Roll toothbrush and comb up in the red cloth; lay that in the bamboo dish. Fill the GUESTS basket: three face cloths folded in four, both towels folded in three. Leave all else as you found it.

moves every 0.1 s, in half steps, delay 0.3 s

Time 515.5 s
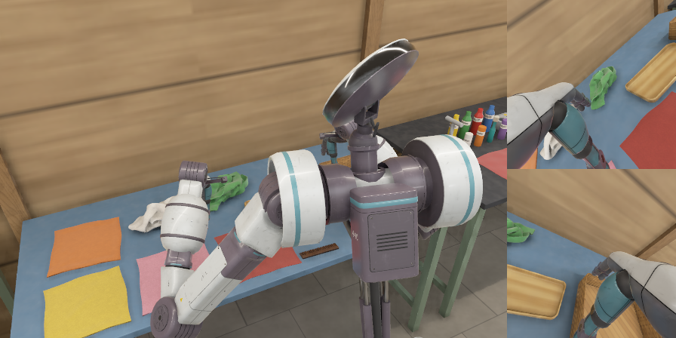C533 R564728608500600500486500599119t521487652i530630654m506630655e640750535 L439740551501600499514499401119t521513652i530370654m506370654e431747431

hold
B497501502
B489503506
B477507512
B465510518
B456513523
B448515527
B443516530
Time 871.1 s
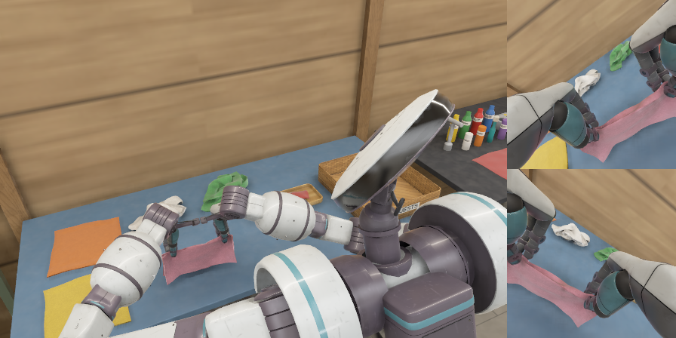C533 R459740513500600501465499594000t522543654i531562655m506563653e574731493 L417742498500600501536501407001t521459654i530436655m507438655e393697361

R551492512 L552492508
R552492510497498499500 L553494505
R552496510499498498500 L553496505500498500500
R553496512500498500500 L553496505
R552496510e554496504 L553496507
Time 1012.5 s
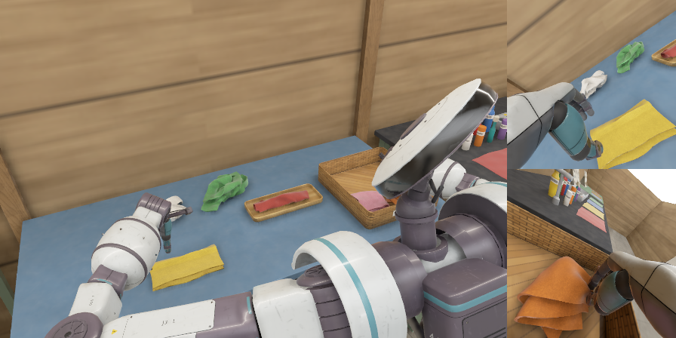C533 R648768592502600500598498520000t522553651i530576654m507558652e691706495 L410736501500600500539500408060t521482653i530402655m506402655e407677361

R491478510503500503500
R490478511505500502500
R490478511508500503500
R490480511508500503500
R491484510508500503500
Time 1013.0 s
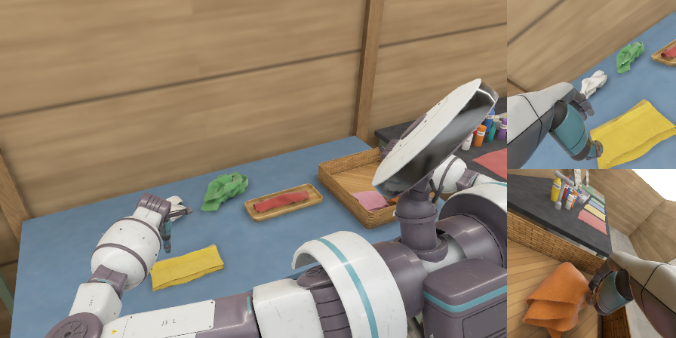C533 R646761594499600501598501521000t521553651i529576654m507558652e691705496 L410736501500600500539500408060t521482653i530402655m506402655e408677361

R493490510508500503500
R496494506505500502500
hold
hold
R500500500
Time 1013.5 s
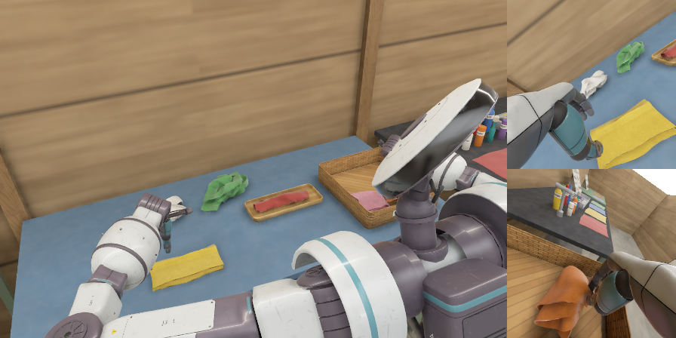C533 R644756597496600509598502521000t521553651i529576654m507558652e691704497 L410736501500600500539500408060t521482653i530402655m506402655e408677361

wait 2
R497498503
R493494505501500502500
R489492509503500501500
R487490510503500501500
R485490511503500501500
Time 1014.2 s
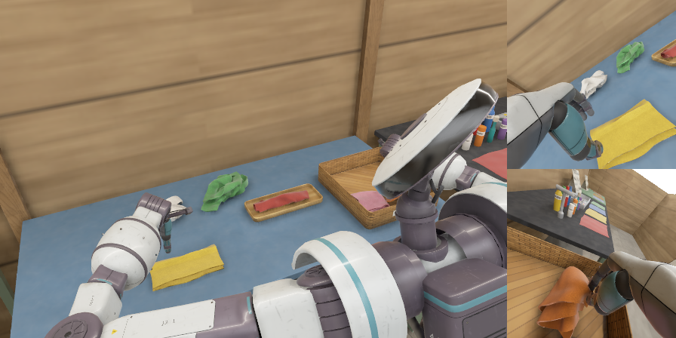C533 R643755598496599509598502521000t521553651i529576654m507558652e690704497 L410736501500600500539500408060t521482653i530402655m506402655e408677361

R486488513504502500500e491494510
R489492509
R493494505501500502500
hold
R501498502
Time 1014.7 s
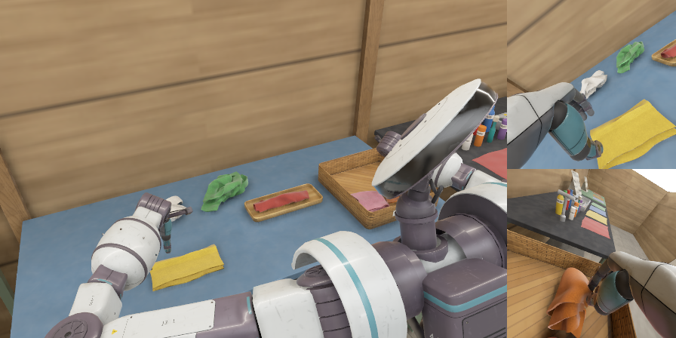C533 R640752601495599513598502520000t521553651i529576654m507558652e688704499 L410736501500600500539500408060t521482653i530402655m506402655e407678361

hold
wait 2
Rt504523489i500481493m500495497
Rt502512495i500486496m500502499
Rt500497501i500494500m499510502
Rt500491502i500497500m499514502
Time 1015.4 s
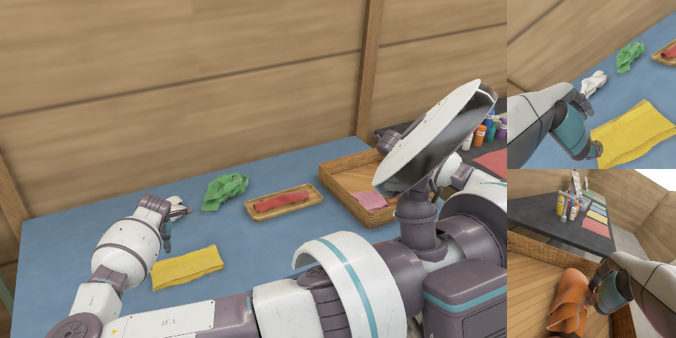C533 R639752602494599512598503521000t521553651i529576654m507558652e687704500 L410736501500600500539500408060t521482653i530402655m506402655e407678361

Rt500490502i500496500m499511503
Rt501492501m500509502
Rt500495501i500497500m500503501
Rt500499500i500499500m500501500
Rt500502500i500501500
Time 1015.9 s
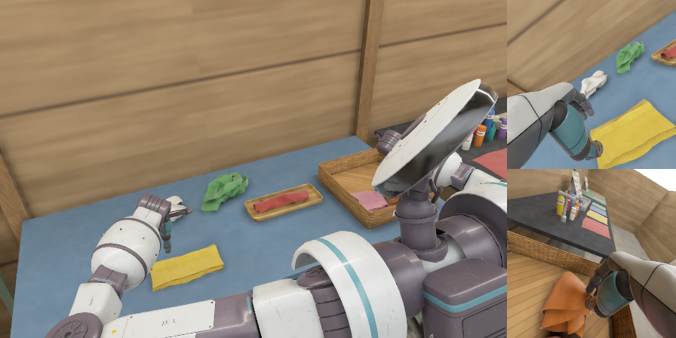C533 R639752602494599512598503521008t521544653i530573655m506571654e687704500 L410736501500600500539500408060t521482653i530402655m506402655e407678361

Ri500501500
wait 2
R493478499498492496500t500499500i500502500m500502500 L492500497
R485452496496484495500t500495500i500506500m500505500 L483500492
R477432493493478494500t500492500i500509500m500508500 L475498489
R470432487490474493500t500489500i500511500m500510500 L472500486
